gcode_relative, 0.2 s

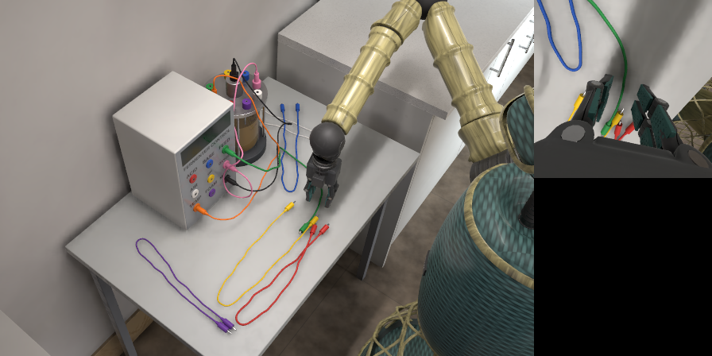R 502 -186 49, 0 -5 -100, -100 9 0, 43. Base. Camera 357 805 1283, 19 -62 -76, -95 -31 2

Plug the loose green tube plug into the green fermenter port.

G91 G1 X0.3 Y-1.0 Z-8.2 A-0.1 B0.2 C2.2 S18.3
